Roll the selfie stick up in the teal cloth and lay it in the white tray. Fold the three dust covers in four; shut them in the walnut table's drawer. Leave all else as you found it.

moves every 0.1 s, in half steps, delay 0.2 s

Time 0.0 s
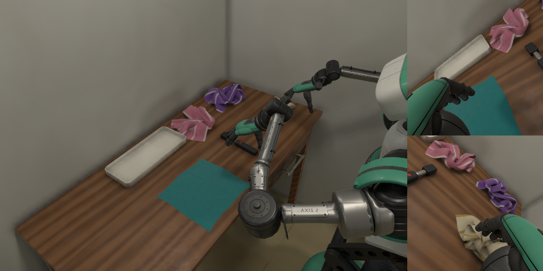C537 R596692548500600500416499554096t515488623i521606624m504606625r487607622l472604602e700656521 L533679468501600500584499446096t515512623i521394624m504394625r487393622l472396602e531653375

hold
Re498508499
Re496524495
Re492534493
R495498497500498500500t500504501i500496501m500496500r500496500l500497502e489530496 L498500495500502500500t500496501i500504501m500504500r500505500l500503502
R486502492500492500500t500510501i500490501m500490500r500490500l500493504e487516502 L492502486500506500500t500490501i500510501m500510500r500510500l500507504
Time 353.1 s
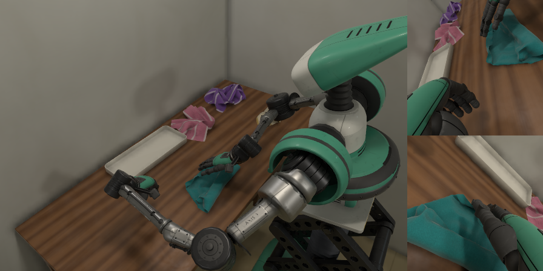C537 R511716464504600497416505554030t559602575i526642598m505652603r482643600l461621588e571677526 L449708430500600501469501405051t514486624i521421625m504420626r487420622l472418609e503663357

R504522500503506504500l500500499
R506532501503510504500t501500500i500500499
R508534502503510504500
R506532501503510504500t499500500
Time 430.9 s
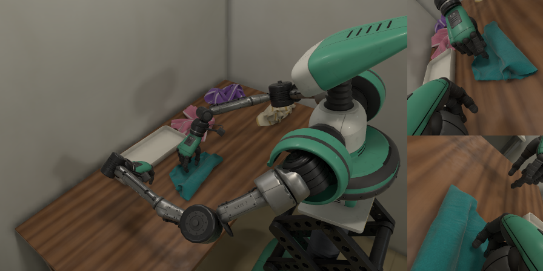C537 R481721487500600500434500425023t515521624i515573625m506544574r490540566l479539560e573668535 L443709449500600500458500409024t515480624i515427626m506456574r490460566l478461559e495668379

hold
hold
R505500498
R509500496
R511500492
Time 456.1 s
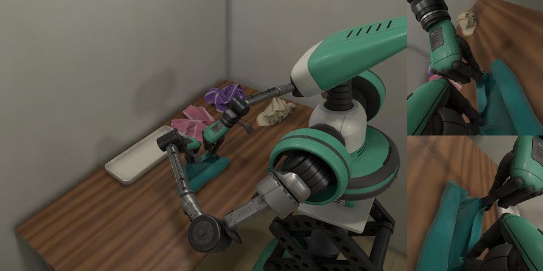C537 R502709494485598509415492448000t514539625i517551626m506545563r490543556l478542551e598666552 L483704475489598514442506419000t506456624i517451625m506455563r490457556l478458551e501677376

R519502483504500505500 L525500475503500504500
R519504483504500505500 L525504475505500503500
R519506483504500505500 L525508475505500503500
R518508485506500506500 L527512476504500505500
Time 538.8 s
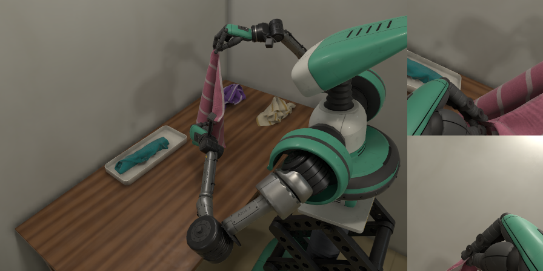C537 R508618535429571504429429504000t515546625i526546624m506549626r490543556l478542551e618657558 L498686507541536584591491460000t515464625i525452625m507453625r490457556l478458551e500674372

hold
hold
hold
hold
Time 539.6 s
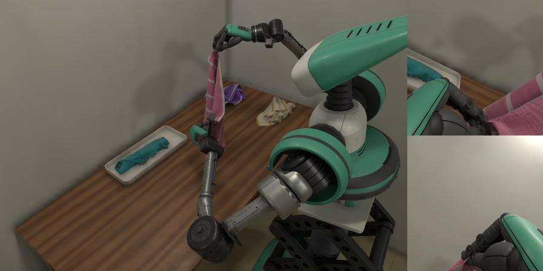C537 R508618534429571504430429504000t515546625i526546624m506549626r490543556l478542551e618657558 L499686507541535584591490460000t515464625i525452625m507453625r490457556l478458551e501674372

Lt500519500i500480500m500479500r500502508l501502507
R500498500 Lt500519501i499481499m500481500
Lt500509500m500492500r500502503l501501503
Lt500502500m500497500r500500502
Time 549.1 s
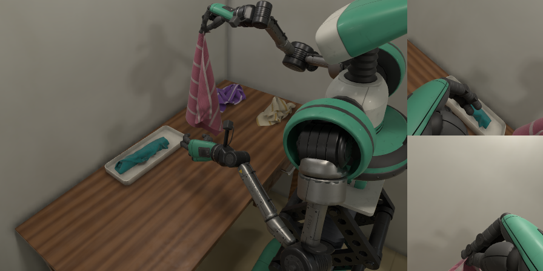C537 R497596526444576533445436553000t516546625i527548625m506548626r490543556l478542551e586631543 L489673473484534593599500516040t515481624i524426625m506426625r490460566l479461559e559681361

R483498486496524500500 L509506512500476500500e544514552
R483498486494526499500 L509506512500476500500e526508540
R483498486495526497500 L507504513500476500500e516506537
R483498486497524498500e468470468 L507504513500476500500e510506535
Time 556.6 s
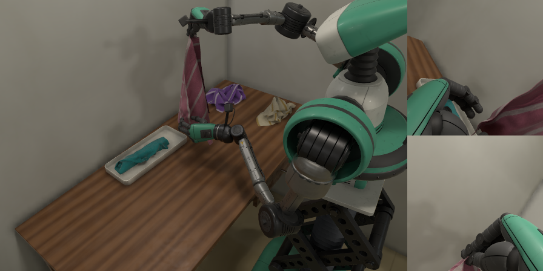C537 R487596518468582548480445581000t516546625i527548625m506547625r490543556l478542551e572591527 L479675503452517586587500548028t515474624i523432625m506432625r490460566l479461560e549686396

L493498505e494498506
L496498503
hold
L500500500
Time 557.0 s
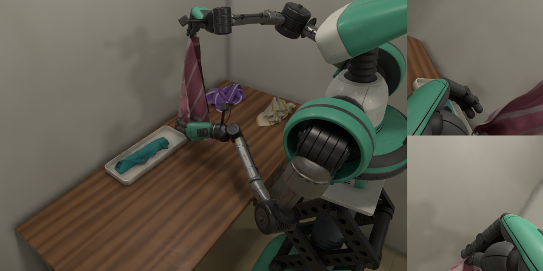C537 R487596518468582548480445581000t516546625i527548625m506547625r490543556l478542551e572591527 L477675505452517586587500548028t515474624i523432625m506432625r490460566l479461560e547685398

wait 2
Lt500498500i500501500m500502500
Lt500496500i500503500m500504500
Lm500504500
Lt500497500i500503500m500504500
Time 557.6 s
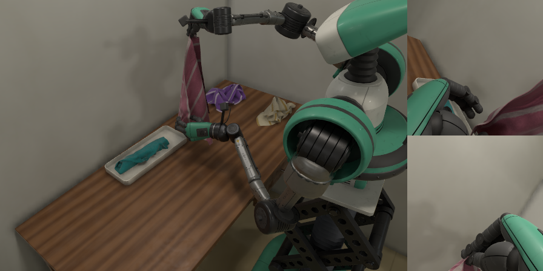C537 R487596518468582548480445581000t516546625i527548625m506547625r490543556l478542551e572591527 L476676505452517586587500548026t515473624i523433625m506433625r490460566l479461560e546685398

Lt500497500i500503500m500504500
Lt500497500i500503500m500505500
Lt500497500i500504500m500505500
Lt500497500i500504500m500505500
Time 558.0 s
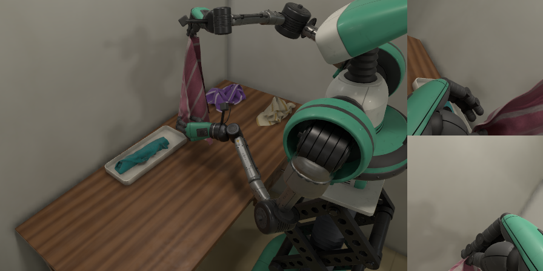C537 R487596518468582548480445581000t516546625i527548625m506547625r490543556l478542551e572591527 L476676505452517586587500548017t515469624i523437625m506438625r490460566l479461560e546685398

Lt500497500i500504500m500505500
Lt499497500i500504500m500505500
Lt499497500i500504500m500505500
Lt500497500i500504500m500505500
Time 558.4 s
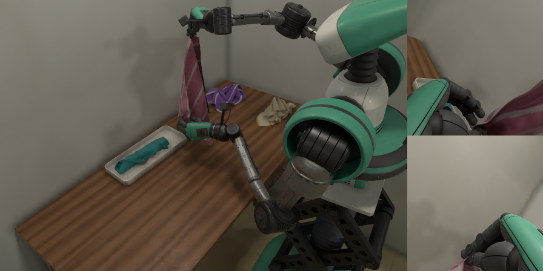C537 R487596518468582548480445581000t516546625i527548625m506547625r490543556l478542551e572591527 L476676505452517586587500548008t516466624i523441625m506444625r490460566l479461560e546685398

Lt500496500i500504500m500505500
Lt500496500i500504500m500505500
Lt500496500i500504500m500504500
Lt500495500i500505500
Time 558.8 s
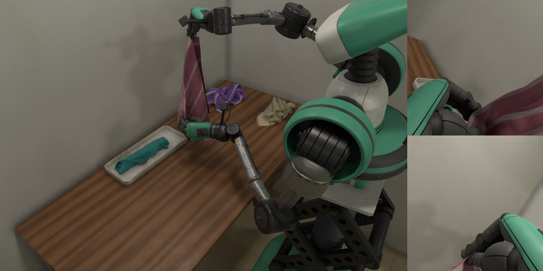C537 R487596518468582548480445581000t516546625i527548625m506547625r490543556l478542551e572591527 L476676505452517586587500548000t515463624i524446625m506450626r490460566l479461560e546685398

Lt500493500i500505500
Lt500495499i500502499m500504498
Lt501484494i498507497m499509495r500500499l500500499
Lt502474489i496512495m498514492r500500497l501500497
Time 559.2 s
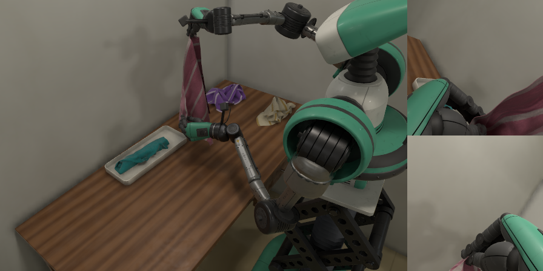C537 R487596518468582548480445581000t516546625i527548625m506547625r490543556l478542551e572591527 L476676505452517586587500548000t515463626i524449626m506450627r490460566l479461560e546685398

Lt503467485i495515494m497517490
Lr500500497l501499497
Li497514494r500500497l501500497
Lt504468485
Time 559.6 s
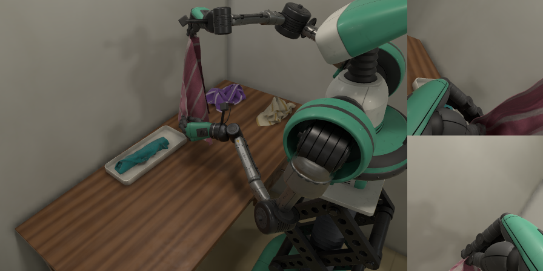C537 R487596518468582548480445581000t516546625i527548625m506547625r490543556l478542551e572591527 L476676505452517586587500548000t514462625i521451625m507451627r490460563l479461557e546685398

Lr500500497l500500498
Ll500500498
Lr500499497l500500498
Ll500499498
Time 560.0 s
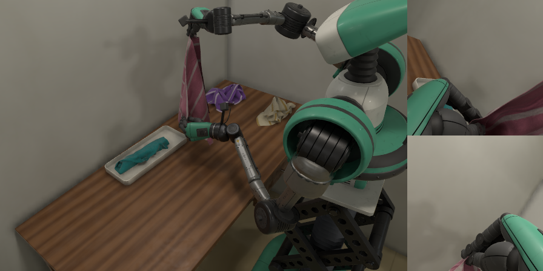C537 R487596518468582548480445581000t516546625i527548625m506547625r490543556l478542551e572591527 L476676505452517586587500548000t514461625i519451625m507451627r490460560l479460554e546685398

hold
Lr499499499
Lr499499499l500499499
hold
Lr500499499l500499499
hold
Lr500499499
L499498497
R502500501501498498500 L492496489496502503500
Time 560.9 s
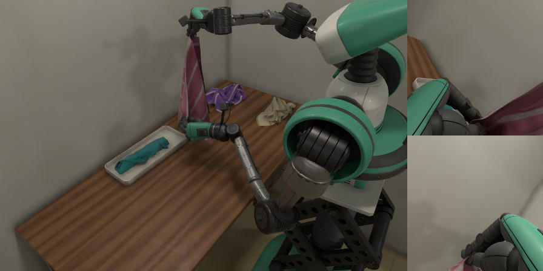C537 R487596518468582548480445581000t516546625i527548625m506547625r490543556l478542551e572591527 L476676505452517586587500548000t514461625i519451625m507451627r490458556l478458551e546685398

R503502502501496498500e511492509 L485492478490504506500
R505504503503492499500e517488514 L477486464482508511500
R506504501503490499500 L471482454479510513500
R507508504503488499500e519496520 L466480446476510514500
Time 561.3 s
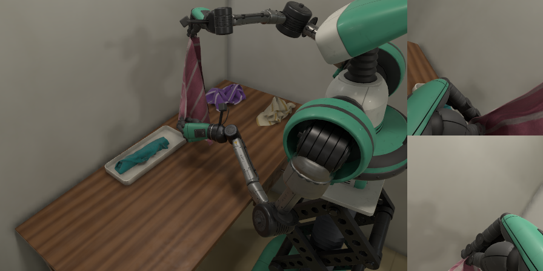C537 R488597518467582548477444580000t516546625i527548625m506547625r490543556l478542551e573590528 L474675502454520586588505546000t514461625i519451625m507451626r490457556l478458551e545685396

R507512504503486499500 L466478446476510514500
R507512504503484499500 L465474448475510516500
R507516504504484497500 L467474449473510515500e452464434
R508516502505484498500 L467472449475510516500e451456431
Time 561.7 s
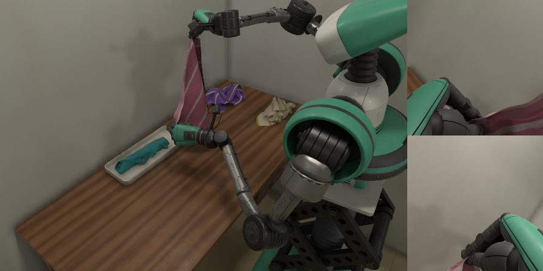C537 R489599519462581546468442575000t516546625i527548625m506547625r490543556l478542551e578590533 L466670489458532585590525535000t514461625i519451625m507452626r490457556l478458551e535680380

R504518500505484498500 L467472449476510514500
R504522497505484498500 L468470450474510513500
R504524497503482499500 L470468451473512515500
R504526497503482499500 L471466454475512516500
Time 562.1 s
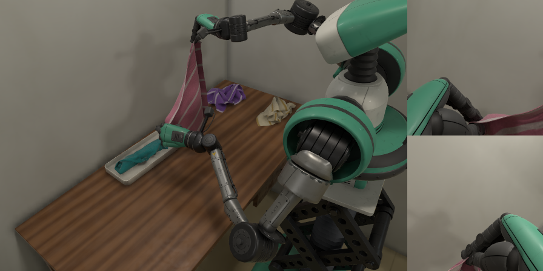C537 R490602519459579544460440569000t516546625i527548625m506547625r490543556l478542551e582592537 L459665479460542581589538524000t513461625i519451625m507452626r490457556l478458551e527673369

R502526497504484497500 L471466454476510514500
R501530494505484498500 L473464455476510514500e470424447
R499532493504484500500 L474462456473510515500
R497532489503484499500 L473462458473510515500
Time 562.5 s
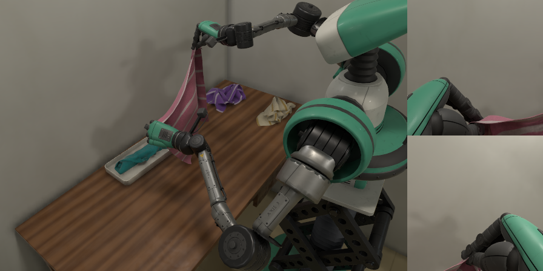C537 R490608518454579541451439562000t516546625i526547625m506547626r490543556l478542551e586595542 L453659469461553576585551508000t513461625i519451625m507451626r490457556l478458551e520660356

R497532489504482497500 L474462460476510514500
R496534486505482498500 L476460461476512514500
R494534485504484500500 L478458462473512515500
R493534484503484499500 L479458463473510515500
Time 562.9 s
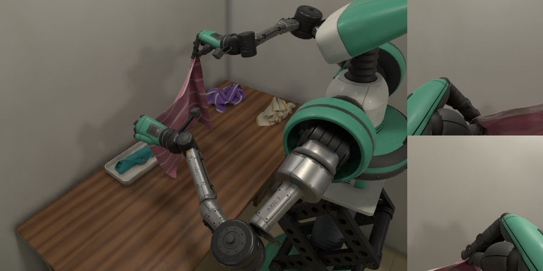C537 R490616515450578538443437553000t516546625i526547625m506547626r490543556l478542551e588599545 L447651460460562568579561491000t513461625i519451625m507451627r490457556l478458551e516643346

R491534483504484497500 L480458466476510514500
R491534483504486497500 L482458467476510514500
R491530483503486499500 L483458470473510515500
R493524484503488499500 L483456470473510515500
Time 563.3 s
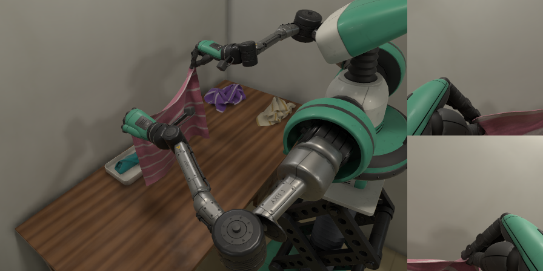C537 R488623512446577534437437544000t516546625i526547625m506547626r490543556l478542551e589603546 L442642452458570558570565472000t513461625i519451625m507451627r490457556l478458551e515628340

R493522487503490499500 L486458472476512514500
R494516490502492501500 L489462475479510513500
R498510492502494501500 L490468481482508511500
R499506497 L492480489489506508500
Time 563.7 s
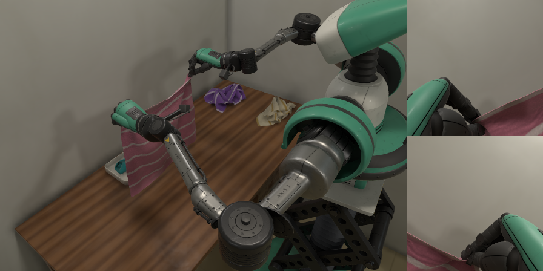C537 R486629508444577531433436537000t516547625i526547625m506547626r490543556l478542551e589605546 L439633445455575548560566455000t513461625i519451625m507451627r490457556l478458551e517619337

L497490494494502503500
hold
R500500500
hold
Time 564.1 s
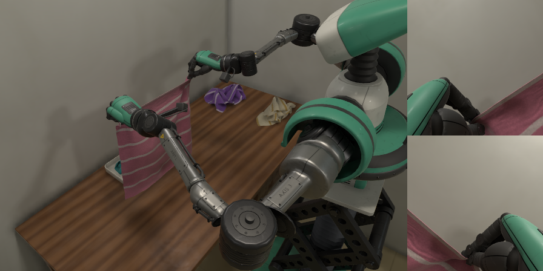C537 R485630508443576530433436536000t516547625i526547625m506547626r490543556l478542551e589606546 L437630443453576544556565448000t513461625i519451625m507451627r490457556l478458551e517617336

hold
hold
hold
hold
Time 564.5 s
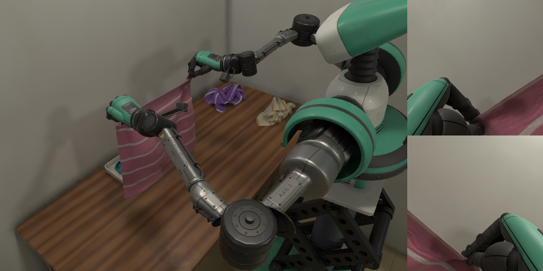C537 R485630508443576530433436536000t516547625i526547625m506547626r490543556l478542551e589607546 L437630443453576544556565448000t513461625i519451625m507451627r490457556l478458551e517617336

hold
hold
hold
hold
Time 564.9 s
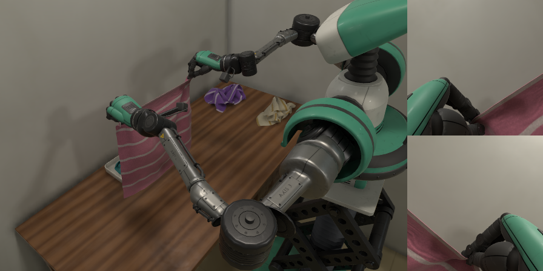C537 R485630508443576530433436536000t516547625i526547625m506547626r490543556l478542551e589607546 L437630443453576544556565448000t513461625i519451625m507451627r490457556l478458551e517617336

hold
hold
hold
hold
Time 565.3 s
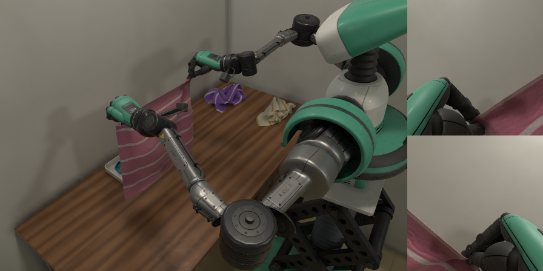C537 R485630508443576530433436536000t516547625i526547625m506547626r490543556l478542551e589607546 L437630443453576544556565448000t513461625i519451625m507451627r490457556l478458551e517617336

hold
hold
hold
hold
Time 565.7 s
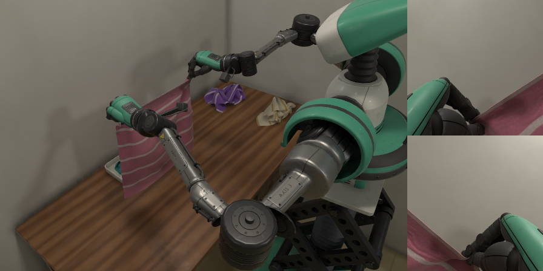C537 R485630508443576530433436536000t516547625i526547625m506547626r490543556l478542551e589607546 L437630443453576544556565448000t513461625i519451625m507451627r490457556l478458551e517617336

hold
hold
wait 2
B497500500
B487500500
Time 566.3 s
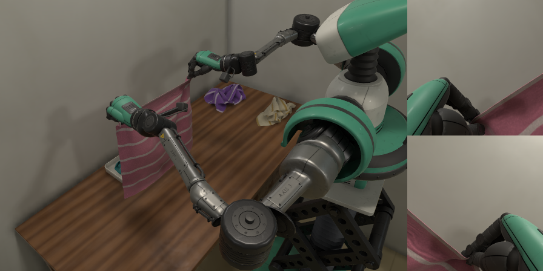C537 R485630508443576530433436536000t516547625i526547625m506547626r490543556l478542551e589607546 L437630443453576544556565448000t513461625i519451625m507451627r490457556l478458551e517617336

B472500500
B459500500
B449500500
B442500500
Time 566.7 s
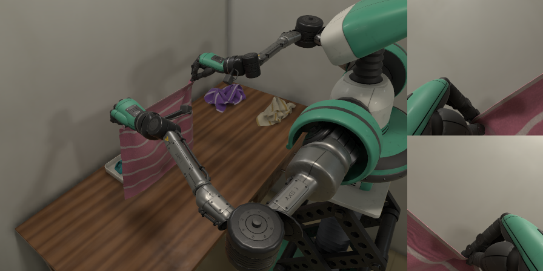C537 R490631505444577530432436536000t516547625i526547625m506547626r490543556l478542551e594607543 L442631439453577544557564448000t513461625i519451625m507451627r490457556l478458551e522617333

B440500500
B443500499
B449500499
B457500500
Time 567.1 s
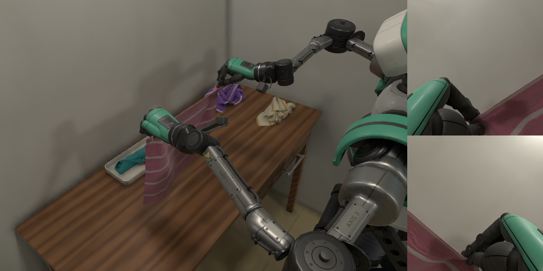C537 R513629489443576530433435536000t516547625i526547625m506547626r490543556l478542551e614606530 L465629424453576544556565448000t513461625i519451625m507451627r490457556l478458551e542617320

B469500500
B484500500
hold
hold
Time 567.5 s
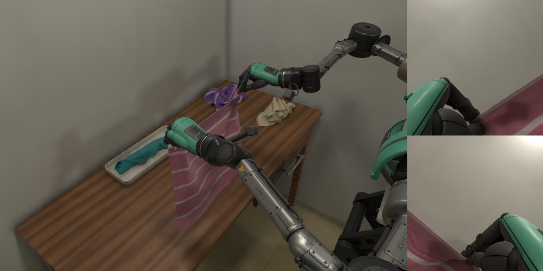C537 R528629479443576531433435536000t516547625i526547625m506547626r490543556l478542551e630607519 L480629415452576544556565448000t513461625i519451625m507451627r490457556l478458551e558617310

hold
hold
hold
hold
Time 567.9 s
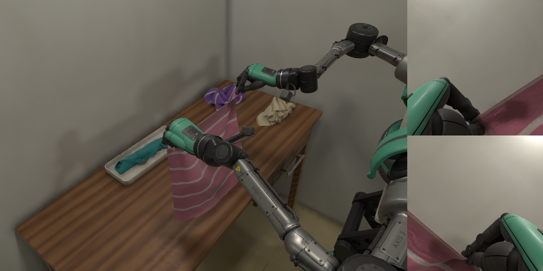C537 R526631481444577530432436536000t516547625i526547625m506547626r490543556l478542551e631607519 L478630416453577544556564448000t513461625i519451625m507451627r490457556l478458551e559617309

hold
L496502503
hold
hold
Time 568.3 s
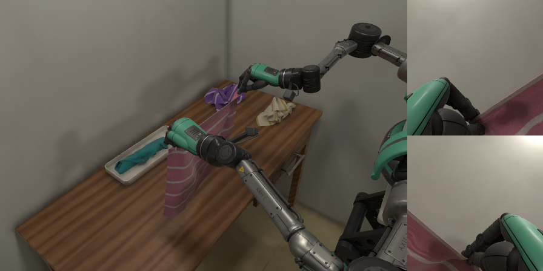C537 R527630480443576530433435536000t516547625i526547625m506547626r490543556l478542551e631606519 L479630415453576544556565448000t513461625i519451625m507451627r490457556l478458551e559617309

hold
hold
hold
hold
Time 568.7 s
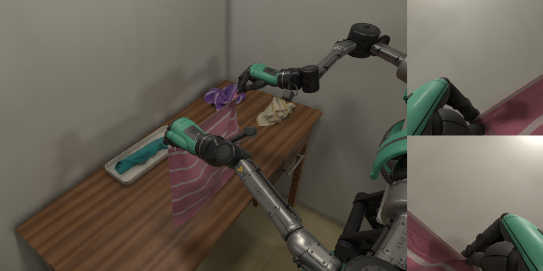C537 R527630480443576530433436536000t516547625i526547625m506547626r490543556l478542551e631607519 L479630415453576544556565448000t513461625i519451625m507451627r490457556l478458551e559617309

hold
hold
hold
hold
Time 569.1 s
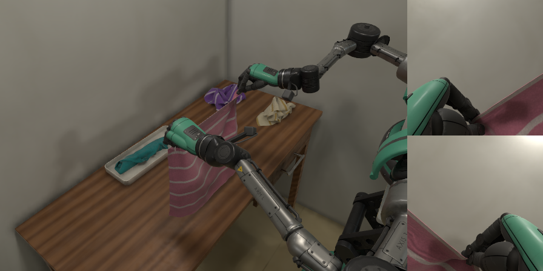C537 R527630480443577530433436536000t516547625i526547625m506547626r490543556l478542551e631607519 L479630415453576544556565448000t513461625i519451625m507451627r490457556l478458551e559617309

hold
hold
hold
hold
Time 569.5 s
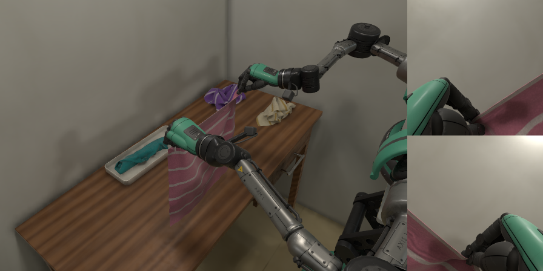C537 R527630480443576530433436536000t516547625i526547625m506547626r490543556l478542551e631607519 L479630415453576544556565448000t513461625i519451625m507451627r490457556l478458551e559617309

hold
hold
hold
hold
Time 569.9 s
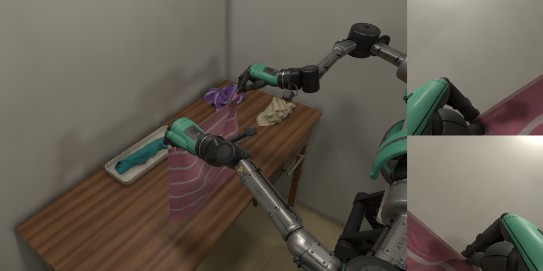C537 R527630480443576530433436536000t516547625i526547625m506547626r490543556l478542551e631607519 L479630415453576544556565448000t513461625i519451625m507451627r490457556l478458551e559617309

hold
hold
hold
hold
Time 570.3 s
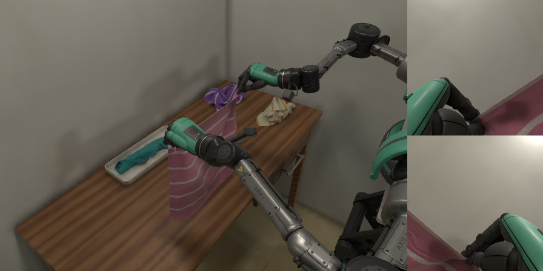C537 R527630480443576530433436536000t516547625i526547625m506547626r490543556l478542551e631607519 L479630415453576544556565448000t513461625i519451625m507451627r490457556l478458551e559617309

hold
hold
hold
hold
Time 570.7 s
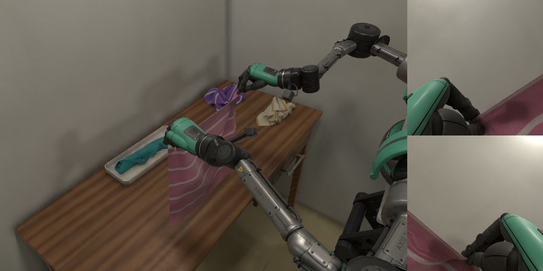C537 R527630480443576530433436536000t516547625i526547625m506547626r490543556l478542551e631607519 L479630415453576544556565448000t513461625i519451625m507451627r490457556l478458551e559617309

hold
hold
hold
hold
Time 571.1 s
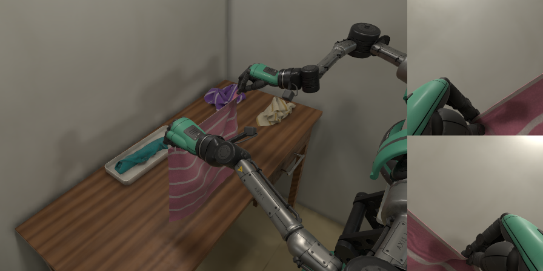C537 R527630480443576530433436536000t516547625i526547625m506547626r490543556l478542551e631607519 L479630415453576544556565448000t513461625i519451625m507451627r490457556l478458551e559617309

hold
hold
hold
hold
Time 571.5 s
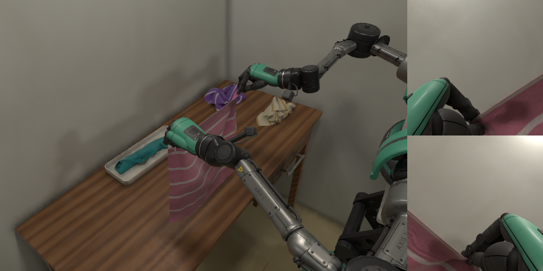C537 R527630480443576530433436536000t516547625i526547625m506547626r490543556l478542551e631607519 L479630415453576544556565448000t513461625i519451625m507451627r490457556l478458551e559617309

hold
hold
R507508492 L506508494
R512516486 L511518488
R514526483 L514528483
